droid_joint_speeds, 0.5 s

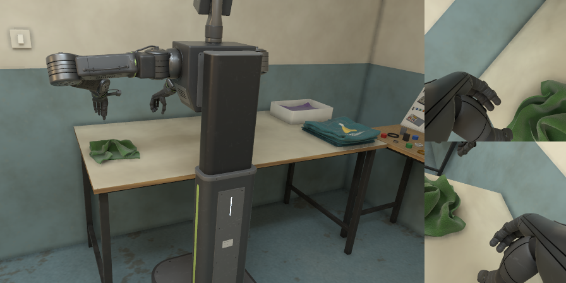R joints 79 15 -100 117 36 -70 74, 408 98 183, 5 0 -100, 78 62 4, 36, tips 12 15 104, 18 63 105, 3 63 105, -10 64 102, -23 65 92. L joints 92 96 -115 130 48 -39 40, 405 348 182, 5 0 -100, -98 20 -5, 35, tips 12 -16 104, 18 -63 105, 3 -63 105, -10 -64 102, -23 -66 92. Torso joints 781. Base. Camera -1146 603 658, 83 -43 -36, -44 -90 6

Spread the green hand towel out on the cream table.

[0.00, 0.00, 0.00, 0.00, 0.00, 0.00, 0.00, 0.56, 0.000, 0.000, 0.000, 0.000, 0.000, 0.000, 0.000, 0.000, 0.000, 0.000, 0.000, 0.000, 0.000, 0.000, 0.000, 0.00, 0.00, 0.00, 0.00, 0.00, 0.00, 0.00, 0.56, 0.000, 0.000, 0.000, 0.000, 0.000, 0.000, 0.000, 0.000, 0.000, 0.000, 0.000, 0.000, 0.000, 0.000, 0.000, 0.000, -0.007, 0.118, 0.001]
